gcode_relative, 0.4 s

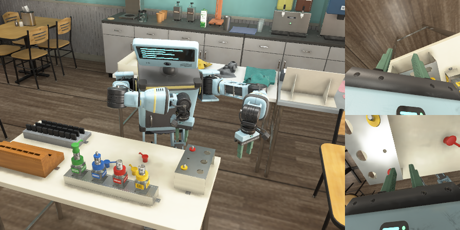R 418 30 183, 0 0 -100, -40 -92 0, 32. L 605 290 212, 0 0 -100, 45 -89 0, 48. Base. Camera 1702 -206 1049, -86 13 -49, 13 99 3

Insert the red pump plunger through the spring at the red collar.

T1 G91 G1 X-14.1 Y54.6 Z-28.2
